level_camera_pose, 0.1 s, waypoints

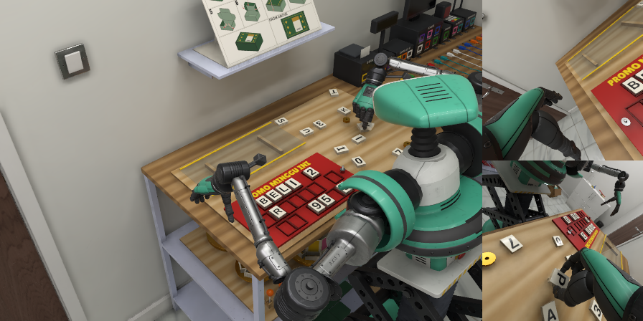R 406 983 1442, 0 100 1, -55 0 -84, 14, tips 15 27 124, 16 68 125, 7 44 65, -9 40 58, -21 40 52. L -107 917 965, 0 100 -1, 64 -1 -77, 96, tips 15 12 123, 21 -106 124, 4 -106 125, -13 -107 122, -28 -104 102. Base. Camera 1898, -3 62 79, 100 5 0
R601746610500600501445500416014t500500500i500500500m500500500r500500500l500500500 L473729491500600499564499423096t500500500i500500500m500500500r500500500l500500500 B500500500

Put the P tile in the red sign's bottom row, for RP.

R586746588500600500440499420000t501513497i502487497m500500499l500501499 L473729491500600500564500423096 B500501500
